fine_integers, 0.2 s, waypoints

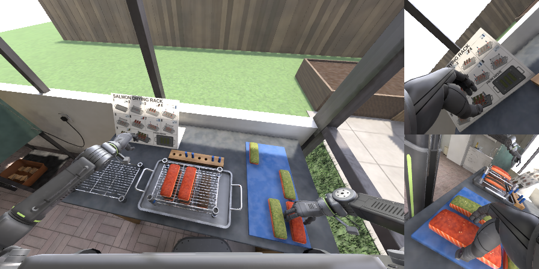R 232 -401 29, -23 10 -97, 21 98 5, 64, tips 13 1 105, 19 77 106, 6 78 105, -8 34 55, -18 33 50. L 529 330 178, 39 -1 -92, -91 14 -39, 27, tips 13 -19 105, 20 -59 105, 6 -59 105, -8 -34 56, -18 -33 50. Base. Head 0 49. Camera 131 -1 702, 66 0 -75, 0 -100 0
23247,-40056,2907,-2889,-28789,-1159,6376,1263,114,10470,1949,7737,10556,555,7764,10534,-786,3390,5516,-1791,3320,4954,52931,32973,17781,-18452,21321,-3845,2662,1269,-1949,10467,2019,-5867,10518,550,-5875,10504,-834,-3352,5556,-1776,-3267,4989,0,0,0,-5,8493

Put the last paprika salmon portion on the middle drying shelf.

23259,-40046,2922,-2895,-28812,-1120,4009,1269,1347,10471,1946,6483,10557,553,6371,10536,-787,3390,5522,-1780,3321,4964,52907,33043,17773,-18452,21321,-3851,2681,1190,-1890,10468,2021,-5864,10520,572,-5929,10511,-842,-3348,5501,-1753,-3260,4993,14,-51,3,0,8493
